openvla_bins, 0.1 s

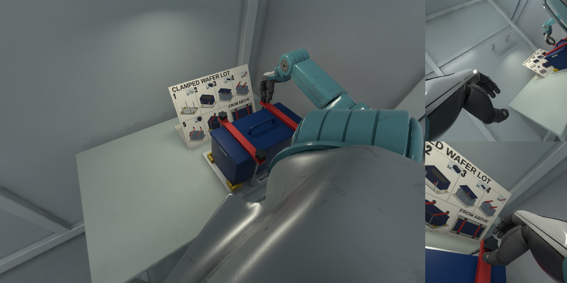R 228 -197 790, 0 66 75, -12 -74 66, 47, tips 15 16 125, 21 78 125, 4 78 125. L -370 375 175, -2 2 100, 9 100 -2, 40, tips 15 -20 124, 22 -74 125, 4 -74 125. Base. Head -54 49. Camera 1415, 0 -66 -75

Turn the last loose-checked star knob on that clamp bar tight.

128 129 129 128 128 128 111 128 130 128 128 125 129 128 126 128 128 128 128 128 128 128 106 128 128 128 128 128 128 128 128 128 128 128 128 128 128
